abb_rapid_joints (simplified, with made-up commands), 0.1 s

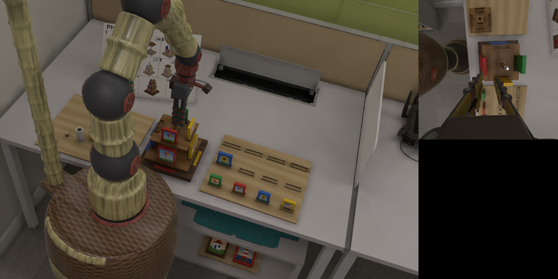R joints -10 -2 40 107 3 36 -99, 445 86 270, -3 2 -100, 96 29 -3, 29. Torso joints 311. Base. Camera -556 -586 1454, 60 33 -73, 56 -82 9
MoveAbsJ [-10.3,-2.2,40.4,107.4,2.8,36.1,-99.1], v10, fine, tool0;
g_MoveTo 28.5;
Set_torso [310.7];
Set_base [0.0,0.0,0.0];

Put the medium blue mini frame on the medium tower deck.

MoveAbsJ [-3.8,2.4,39.9,102.6,1.5,36.7,-103.8], v400, fine, tool0;
g_MoveTo 30.1;
